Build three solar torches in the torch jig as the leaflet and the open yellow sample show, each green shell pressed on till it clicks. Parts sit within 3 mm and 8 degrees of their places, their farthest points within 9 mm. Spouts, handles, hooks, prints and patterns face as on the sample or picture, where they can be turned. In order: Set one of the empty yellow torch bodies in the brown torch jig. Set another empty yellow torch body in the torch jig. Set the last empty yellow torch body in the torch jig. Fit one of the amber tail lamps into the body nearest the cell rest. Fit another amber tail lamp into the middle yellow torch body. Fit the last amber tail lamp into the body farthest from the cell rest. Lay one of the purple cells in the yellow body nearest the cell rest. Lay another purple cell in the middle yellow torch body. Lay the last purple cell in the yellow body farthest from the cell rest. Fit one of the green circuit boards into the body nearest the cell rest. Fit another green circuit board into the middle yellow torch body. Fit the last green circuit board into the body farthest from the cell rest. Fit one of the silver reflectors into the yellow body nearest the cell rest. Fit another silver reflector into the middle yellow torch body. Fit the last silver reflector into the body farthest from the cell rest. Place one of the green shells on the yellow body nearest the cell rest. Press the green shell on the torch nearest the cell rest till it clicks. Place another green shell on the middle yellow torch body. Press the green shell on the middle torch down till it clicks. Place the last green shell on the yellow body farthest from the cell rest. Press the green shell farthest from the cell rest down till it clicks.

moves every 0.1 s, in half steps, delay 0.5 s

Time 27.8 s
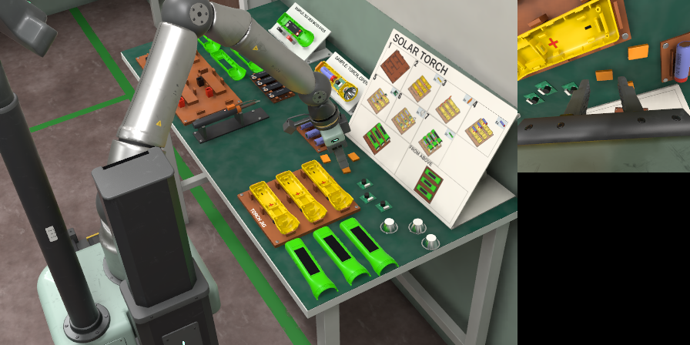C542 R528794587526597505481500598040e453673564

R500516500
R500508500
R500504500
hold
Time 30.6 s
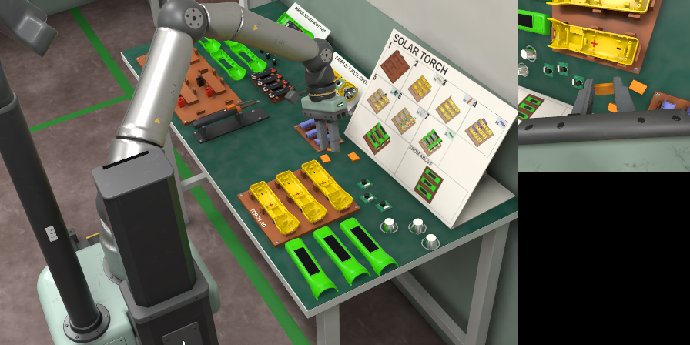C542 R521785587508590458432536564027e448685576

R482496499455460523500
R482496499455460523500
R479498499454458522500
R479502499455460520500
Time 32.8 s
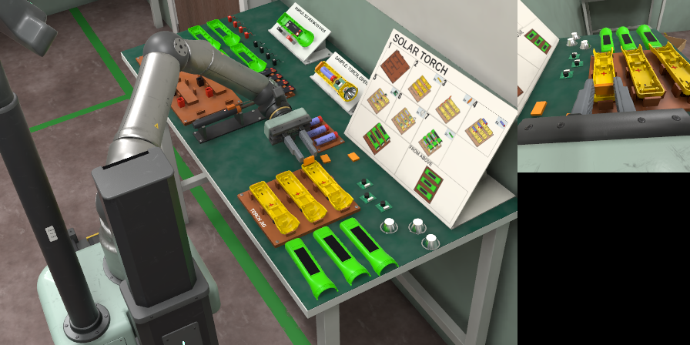C542 R508789586544526414411500455027e433712592

R500500500
hold
R500500500500500500507
hold
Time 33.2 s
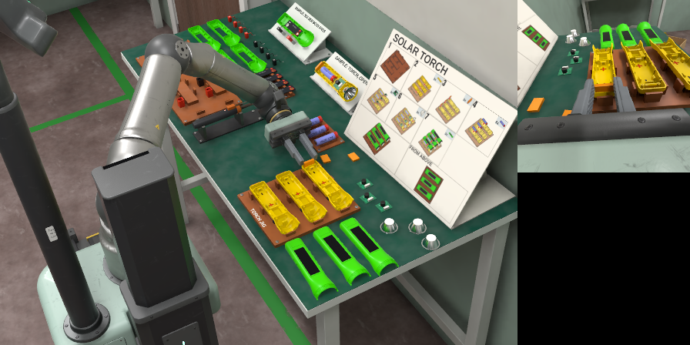C542 R508791586544526414411500455027e433714593

hold
hold
hold
hold
hold
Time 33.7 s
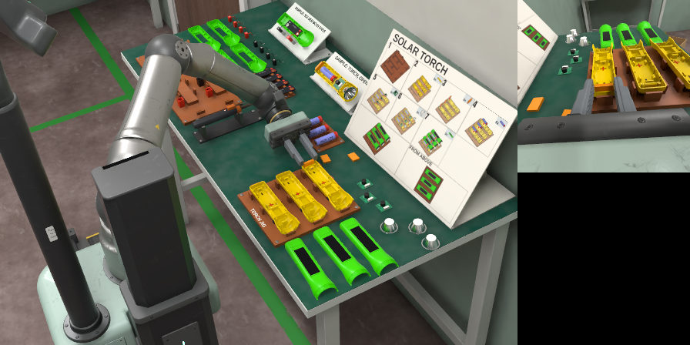C542 R508791586544526414411500455034e433714593

R500498500
R501484501
R503470503504504499500
R510470504521516493500
R520478508538528487506
R528490511548536485500
R530502512554540482500
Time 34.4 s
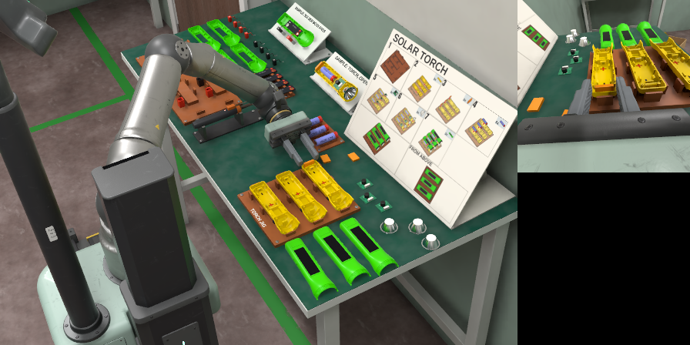C542 R508790586544526414411500455034e433713593

R531508514555540481500
R531508514554540482500
R530508512554540482500
R530508512554540482500
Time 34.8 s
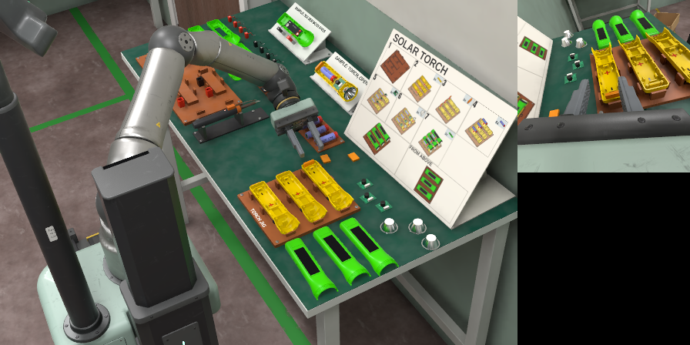C542 R511785587533540415406514470040e437708590

R528506514554540482500
R531508514554540482500
R530508512555540481500
R530508512555538481500
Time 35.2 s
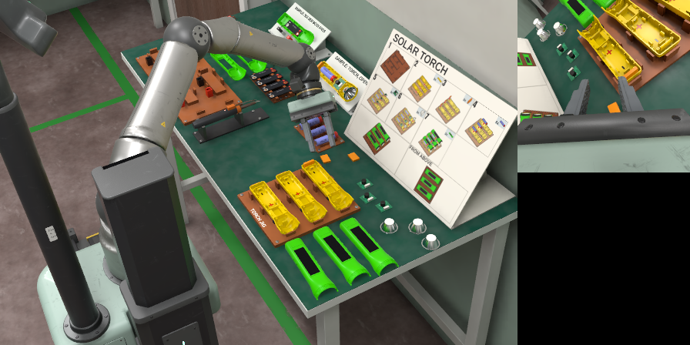C542 R518787590516570430406532510040e447700585

R528506514554538482500
R530508515554540482500
R528508511549538484500
R524510510542532485500
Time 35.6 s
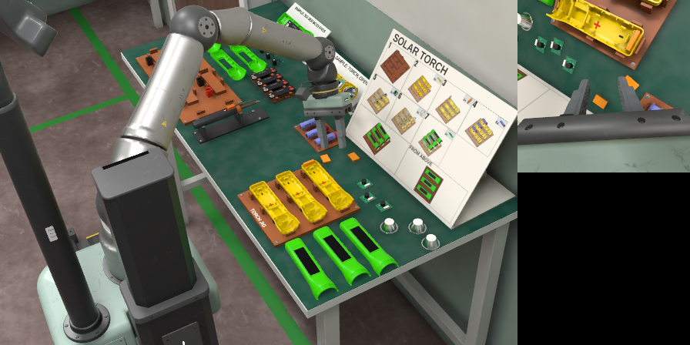C542 R526789594510593465423530557040e453687575

R516514507528520488500
R507516504514508494500
R503512503
R500508500
